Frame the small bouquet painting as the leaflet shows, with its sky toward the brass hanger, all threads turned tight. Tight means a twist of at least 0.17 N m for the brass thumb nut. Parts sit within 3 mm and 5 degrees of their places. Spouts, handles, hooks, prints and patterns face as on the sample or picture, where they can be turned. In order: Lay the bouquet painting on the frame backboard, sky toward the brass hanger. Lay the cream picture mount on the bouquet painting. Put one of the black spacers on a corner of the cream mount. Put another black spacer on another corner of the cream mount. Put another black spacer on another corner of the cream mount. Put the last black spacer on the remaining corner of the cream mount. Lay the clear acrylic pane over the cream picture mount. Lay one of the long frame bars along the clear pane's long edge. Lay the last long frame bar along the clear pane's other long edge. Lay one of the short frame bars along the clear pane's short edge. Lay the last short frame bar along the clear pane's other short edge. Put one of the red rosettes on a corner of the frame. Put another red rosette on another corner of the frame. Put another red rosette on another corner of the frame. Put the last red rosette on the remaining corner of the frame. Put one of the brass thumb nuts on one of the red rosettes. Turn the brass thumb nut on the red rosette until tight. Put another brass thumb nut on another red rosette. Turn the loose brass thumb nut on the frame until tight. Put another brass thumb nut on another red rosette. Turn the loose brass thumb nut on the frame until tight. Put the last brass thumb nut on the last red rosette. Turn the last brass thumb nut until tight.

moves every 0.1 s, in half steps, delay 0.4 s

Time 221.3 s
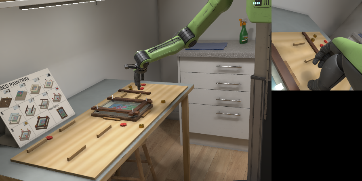C517 R494624682497599516493484598038t515520625i524573625m507573625r490541566e563562678

B500500490
B500500474
R501500503 B500500455
R501500506500500500500 B500500443
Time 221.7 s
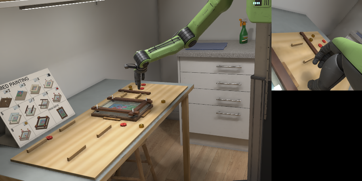C517 R494624682496599516494484598038t515520625i524573625m507573625r490541566e563562678

B500500437
B500500438
B500500445
B500500459
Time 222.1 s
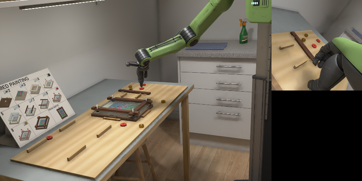C517 R501624701498599517505483598038t515520625i524573625m507573625r490541566e570562688

B500500476
R499498497 B502500491
R499498496 B510500494
B522500488
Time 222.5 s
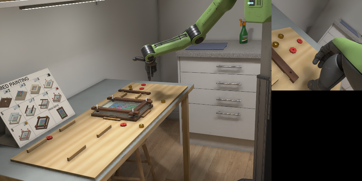C517 R515624726501599517521484596038t515520625i524573625m507573625r490541566e580562702

B534499479
B545499472
B554498467
R498502501 B560498463
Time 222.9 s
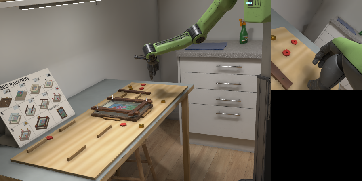C517 R514624728501599516524484596038t515520625i524573625m507573625r490541566e579562702

B563498461
B564498461
B564498460
B561498462
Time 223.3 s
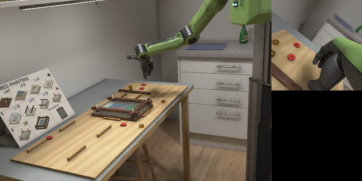C517 R504624732503599516534484593038t515520625i524573625m507573625r490541566e566562700

B555498465
B546498470
B536499478
R504498500 B525499486
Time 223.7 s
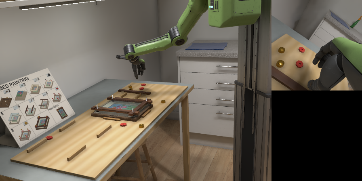C517 R491624737505599516544483588038t515520625i524573625m507573625r490541566e550562699

R502496498 B513499493
hold
hold
hold
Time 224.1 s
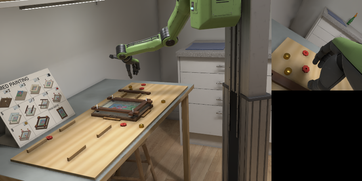C517 R485624742506599515550484585038t515520625i524573625m507573625r490541566e540562699

hold
hold
R498522502498500502500
R502546506494500504500
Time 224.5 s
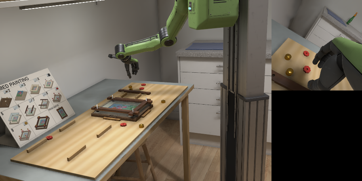C517 R485624742506599515551484585038t515520625i524573625m507573625r490541566e539562699

R504564506492502504500
R502570504490500506500
R502562502492500506500
R502548500494500506500
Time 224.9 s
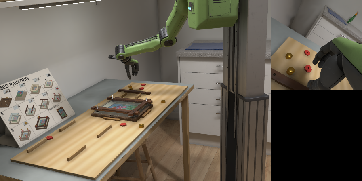C517 R485629743505599513551486585038t515520625i524573625m507573625r490541566e538563698

R502524500
hold
R500500500
hold
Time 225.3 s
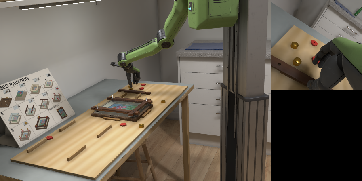C517 R485642743501600507552493585038t515520625i524573625m507573625r490541566e534565693

hold
R500514498498498502500
R502528498496498504500
R504534500496498504500
R504530502496498504500
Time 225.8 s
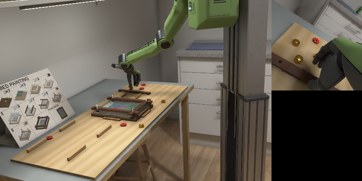C517 R485643743501600507552494585038t515520625i524573625m507573625r490541566e534565693

R502524500496500502500
R502516498498500502500
R500508498
R502504500
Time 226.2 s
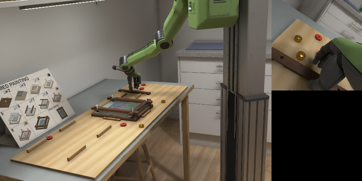C517 R485649743498600504551497586038t515520625i524573625m507573625r490541566e532565691

R502504500t501500500
Rm500501500
Rt501505500i500496500m500496500
hold
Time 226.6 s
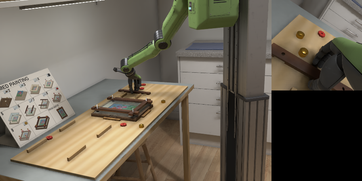C517 R485651743496600503551500586038t514520625i524573625m507573625r490541566e530565690

Rt501506500i500495500
R504504500500500498500t501506500i500495500m500495500
Rt502506500i500495500m500495500
Rt502507499i500495500
Rt502508499i500495500m500495500
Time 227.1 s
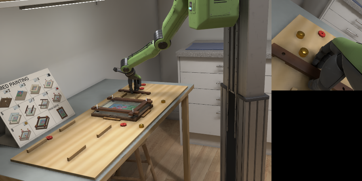C517 R485651743496600502550500586034t514521625i524570625m507570625r490541566e530565690

Ri500495500m500495500
Ri500495500
Rt502502500i500499500m499500500
Rt502508498i499498499m500499499r500500499
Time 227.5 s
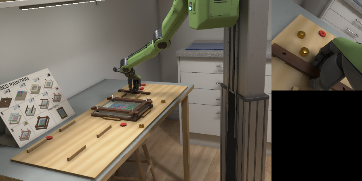C517 R485651743496600502550500586026t513524625i524564625m506565625r490541566e530564690

Rt502513497i499496498m500496498r500500497
Rt502517496i499493498m500494498
Rr500500497
R508500502i499493498r500500497
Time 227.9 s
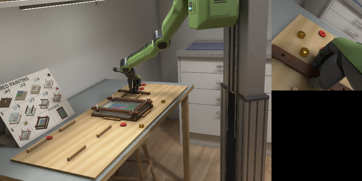C517 R485651743496600502550500586022t514525625i524562626m506562625r490541566e530564690

R506488502504500498500t502516496m499494498
R504470502506500496500r500500497
R500444502510500494500r500501497
R498428498512500494500
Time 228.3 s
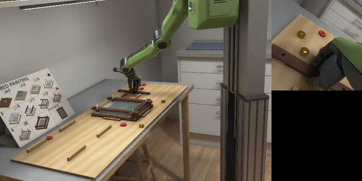C517 R485651743497600502550500586020t514527624i524561625m506562625r490541562e530565690

R500432496510498494500t501515496i499492497m500493497r500501497
R502450494508498494500
R502474498
Rr500501499
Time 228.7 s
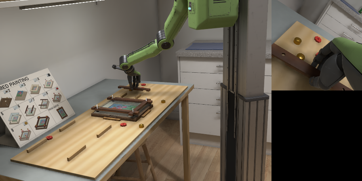C517 R485641743500600509550492586019t514527624i524561626m506562625r490541559e537565694

hold
hold
R492500488496492498500
R482498474494482498500
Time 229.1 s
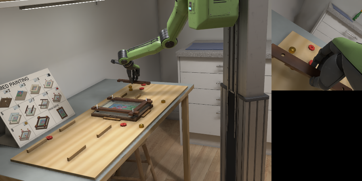C517 R486634743502599512549488586019t513527624i524561625m506562625r490542556e540564697

R472498462490474498500
R468498454488470496500
R466496450488466496500
R466496448488466496500
R466496448490466496500
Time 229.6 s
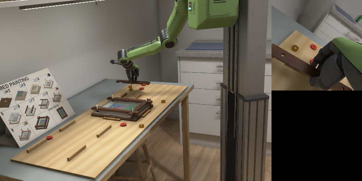C517 R483634739503600509541490591019t513527624i524561625m506562625r490543556e540565696

R466496448490464498500
R468496448490464498500
R468496446492466498500
R468496446492466498500
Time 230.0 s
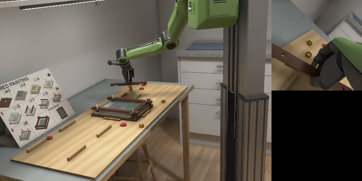C517 R476633728505600502517498598019t513527624i524561625m506562625r490543556e541567694

R468496446492464500500
R468496446494464500500
R468496446494464502500
R468494446494464502500
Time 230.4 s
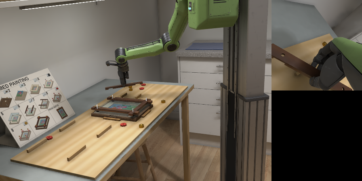C517 R469632717507600496491504600019t513527624i524561625m506562625r490543556e542569691

R468496444496464502500
R468496446496464504500
R470496446498464504500
R470496446498464504500
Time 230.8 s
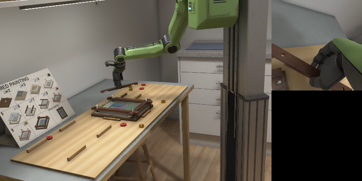C517 R462631705508600494464509593019t513527624i524561625m506562625r490543556e542572687

R470494446498464506500
R470494444500464506500
R470496444500464506500
R472498446502466508500
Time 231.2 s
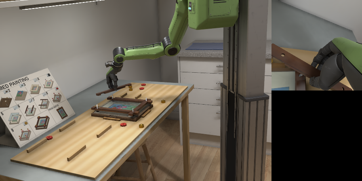C517 R456630694508600494440509580019t513527624i524561625m506562625r490543556e541574683

R474502450502468508500
R480514460500476506500
R486522474500484502500
R492518488
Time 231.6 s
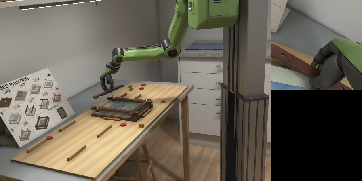C517 R449629682505600496421506561019t513527624i524561625m506562625r490543556e541576677

hold
R502500498500500502500
hold
R500500500500500500500
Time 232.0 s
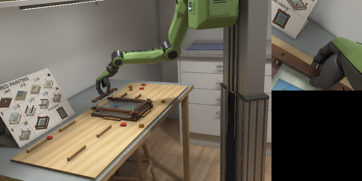C517 R445632675502600497412503547019t513527624i524561625m506562625r490543556e539577673

hold
hold
R500506498
R500512498498500498500
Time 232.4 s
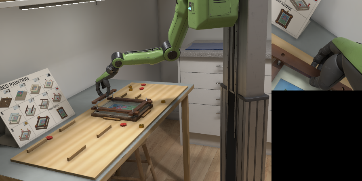C517 R445633675501600497412503547019t513527624i524561625m506562625r490543556e540577673

R498514498498502496500
R498514500
R498514500500500498500
R500514500
